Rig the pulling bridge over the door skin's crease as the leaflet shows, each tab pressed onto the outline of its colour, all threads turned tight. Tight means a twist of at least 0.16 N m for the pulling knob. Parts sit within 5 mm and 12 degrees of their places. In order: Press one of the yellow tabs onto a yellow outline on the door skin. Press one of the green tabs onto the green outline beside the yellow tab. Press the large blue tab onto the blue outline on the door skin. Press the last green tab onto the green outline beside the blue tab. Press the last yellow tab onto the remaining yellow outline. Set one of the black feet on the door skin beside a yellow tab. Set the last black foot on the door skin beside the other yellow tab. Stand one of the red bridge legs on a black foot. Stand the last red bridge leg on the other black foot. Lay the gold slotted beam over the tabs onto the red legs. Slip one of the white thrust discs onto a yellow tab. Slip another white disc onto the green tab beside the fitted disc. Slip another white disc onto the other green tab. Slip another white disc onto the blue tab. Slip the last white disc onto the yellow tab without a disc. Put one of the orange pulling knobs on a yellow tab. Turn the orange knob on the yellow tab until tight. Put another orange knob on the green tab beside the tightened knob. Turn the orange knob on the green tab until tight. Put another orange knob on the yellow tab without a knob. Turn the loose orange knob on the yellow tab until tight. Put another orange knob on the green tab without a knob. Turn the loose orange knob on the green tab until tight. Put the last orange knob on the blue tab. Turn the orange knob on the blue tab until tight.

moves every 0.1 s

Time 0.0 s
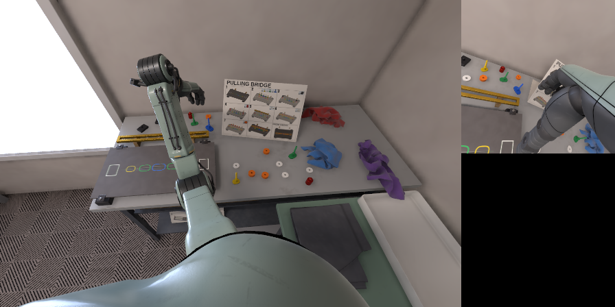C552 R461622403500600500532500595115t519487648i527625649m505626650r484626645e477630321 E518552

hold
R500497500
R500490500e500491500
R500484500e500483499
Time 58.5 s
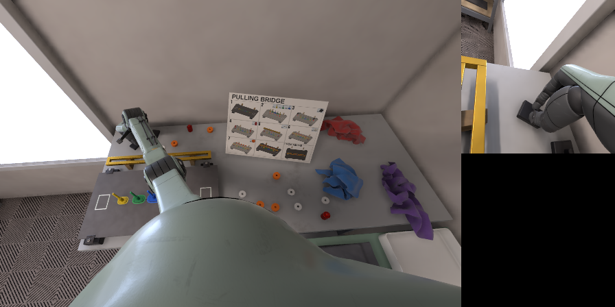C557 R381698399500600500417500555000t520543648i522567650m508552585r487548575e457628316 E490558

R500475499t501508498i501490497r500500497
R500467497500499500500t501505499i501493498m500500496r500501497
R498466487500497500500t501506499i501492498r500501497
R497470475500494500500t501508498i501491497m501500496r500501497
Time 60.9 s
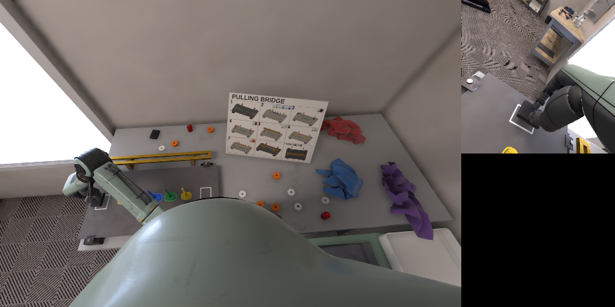C557 R369682319499600499400499495000t520542649i522567650m508553577r487551569e464655278 E490558

R501509500499498500500
R501511500
R501510501500499500500
R501508501
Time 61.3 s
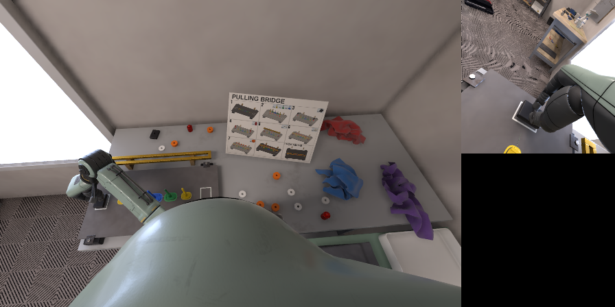C557 R370686319499600498400499493000t520543648i522567650m508553578r487550569e465656277 E490558

R500506500
hold
hold
R500500500t501505499
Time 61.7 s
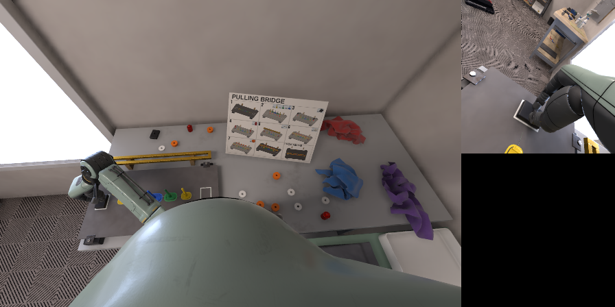C557 R370688319499600498400499492000t520543648i522567650m508553578r487550569e465656277 E490558

Rt500502499i500498499
Rt500499500i500501500
hold
Rt500499500i500501500
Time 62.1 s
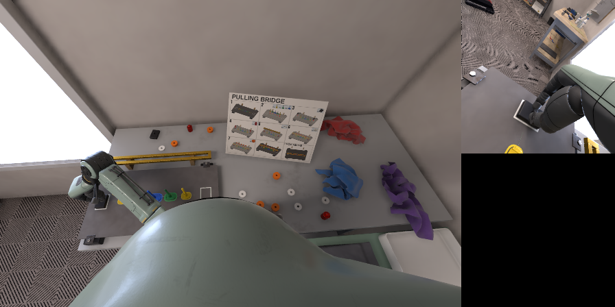C557 R370688319499600498400499493001t520541649i522568650m508553578r487550569e465656277 E490558

Rt500499500i500501500
Rt500498500i499503500
Rt500494500i499508500m500500502r500499502
Rt500493500i498511499m500499506r500499506
Rt500495500i499508500m500500505r500499507
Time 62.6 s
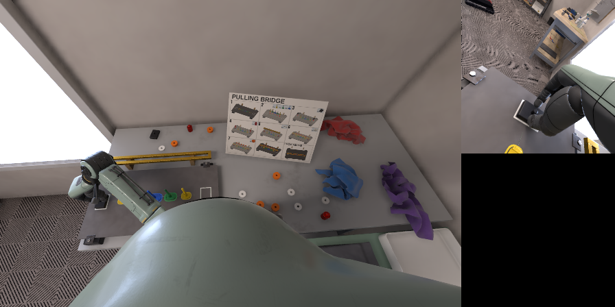C557 R370688319499600498400499493011t519535649i521577650m508553582r487549573e465656277 E490558

Rt500499500i500503500m500501505r500499507
Rm500501504
Ri500499500m500500503r500500503
Rm500500502
R500499500m500500502r500500501
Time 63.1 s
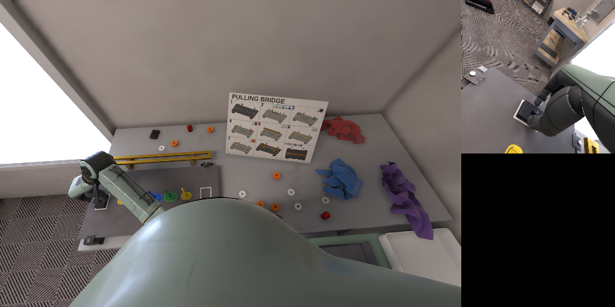C557 R370688319499600498400499493012t520535649i521578650m508553587r487549579e465656277 E490558

hold
R500499500
R500492500m499499501
R500482501t500498500i500501500
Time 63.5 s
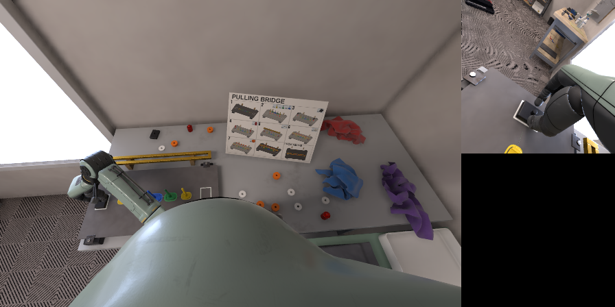C557 R370687319499600498400499493012t520535649i521578650m508553589r487549580e465656277 E490558

R502474506500503500500t500497500i500503500m500499501
R505470513500506500500
R509476527500511499500
R514485542500518499500
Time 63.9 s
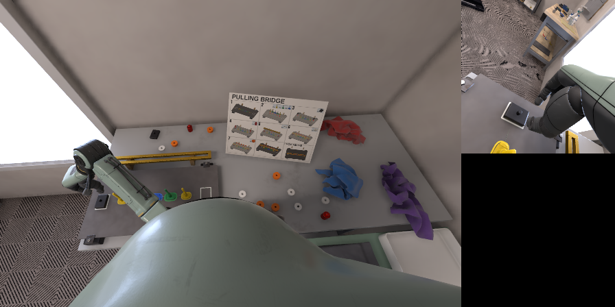C557 R372675326499600499400499503015t519532649i521581650m508552590r487549580e463654281 E490558

R518495553500523500500
R519501558500525500500
R519505559501525499500
R519508559501526499500
